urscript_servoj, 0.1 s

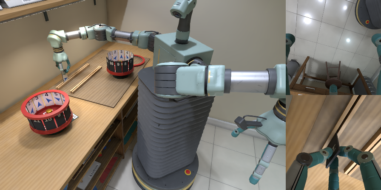R joints 94 48 -100 46 -116 104 10, 589 -508 104, 0 0 -100, -71 71 -1, 9, tips 0 -10 148, 13 8 147, -10 7 148. L joints 116 22 59 103 -72 -129 2, 164 587 339, 0 0 -100, 0 -100 0, 142, tips 0 82 147, 71 -41 147, -71 -41 147. Torso joints 320. Base. Camera 587 713 759, -36 -71 -61, -90 43 3
servoj([1.6389, 0.8324, -1.7516, 0.8031, -2.0193, 1.8136, 0.1783]) # right
rq_move(239) # right
set_thumb([0.000, -0.010, 0.148]) # right
set_index([0.013, 0.008, 0.147]) # right
set_middle([-0.010, 0.007, 0.148]) # right
servoj([2.0202, 0.3890, 1.0330, 1.7913, -1.2515, -2.2580, 0.0308]) # left
rq_move(0) # left
set_thumb([0.000, 0.082, 0.147]) # left
set_index([0.071, -0.041, 0.147]) # left
set_middle([-0.071, -0.041, 0.147]) # left
set_torso([0.320])
set_base([0.000, 0.000, 0.0000])

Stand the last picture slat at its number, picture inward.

servoj([1.6485, 0.8302, -1.7561, 0.7964, -2.0208, 1.8238, 0.1689]) # right
rq_move(246) # right
set_thumb([0.000, -0.010, 0.146]) # right
set_index([0.008, 0.005, 0.147]) # right
set_middle([-0.010, 0.006, 0.146]) # right
set_base([0.000, 0.000, 0.0004])
